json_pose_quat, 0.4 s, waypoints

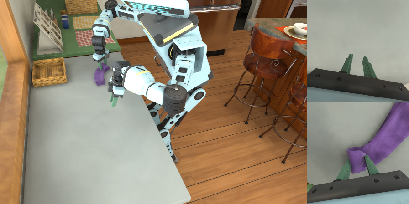R 418 -268 826, -9 -6 -99, 81 57 -11, 41. L 453 266 940, 26 -1 -97, 3 100 0, 30. Base. Camera 596 1180 1741, -28 -70 -65, -94 33 5
{"right": {"position": [0.418, -0.268, 0.826], "rotation": [0.025, -0.459, -0.887, 0.047], "gripper": 0.041}, "left": {"position": [0.453, 0.266, 0.940], "rotation": [0.129, 0.014, 0.992, -0.002], "gripper": 0.030}, "base": [0.000, 0.000, 0.000]}

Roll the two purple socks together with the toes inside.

{"right": {"position": [0.421, -0.266, 0.829], "rotation": [0.046, -0.457, -0.883, 0.093], "gripper": 0.038}}
